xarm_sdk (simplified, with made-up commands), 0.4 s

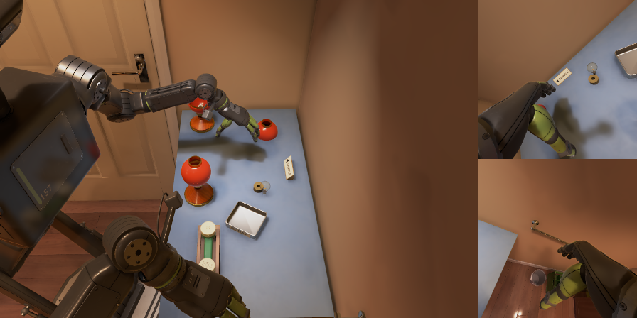R 498 -154 388, 0 0 -100, 100 0 0, 96, tips 15 -12 123, 21 106 124, 4 106 125, -13 107 122, -28 104 102. L 348 504 131, -3 0 -100, -98 -19 3, 96, tips 15 19 119, 21 -113 120, 4 -113 121, -13 -114 118, -27 -107 101. Base. Camera 609 -373 1054, -18 63 -75, 96 29 1
right.set_servo_cartesian([498.3, -154.5, 388.3, -179.9, 0.1, 90.0])
right.set_gripper_position(850)
right.move_thumb(15.0, -12.0, 123.1)
right.move_index(21.1, 105.6, 124.2)
right.move_middle(4.0, 106.3, 125.3)
right.move_ring(-12.5, 106.7, 121.6)
right.move_little(-28.1, 104.4, 102.2)
left.set_servo_cartesian([348.0, 504.3, 130.9, 178.4, 0.3, -78.9])
left.set_gripper_position(850)
left.move_thumb(15.2, 19.2, 119.4)
left.move_index(21.3, -112.6, 120.3)
left.move_middle(4.1, -113.3, 121.4)
left.move_ring(-12.5, -114.1, 117.5)
left.move_little(-27.1, -106.6, 100.6)
base.move(0.0, 0.0, 0.0)

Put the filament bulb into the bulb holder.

right.set_servo_cartesian([498.4, -154.6, 388.2, -179.9, -0.1, 90.0])
left.set_servo_cartesian([423.9, 439.1, 107.7, 179.0, 0.0, -94.8])
left.move_thumb(15.8, 19.5, 118.9)
left.move_index(21.3, -113.2, 120.3)
left.move_middle(4.1, -113.3, 121.3)
left.move_ring(-12.5, -113.7, 117.8)
left.move_little(-27.9, -109.9, 98.1)
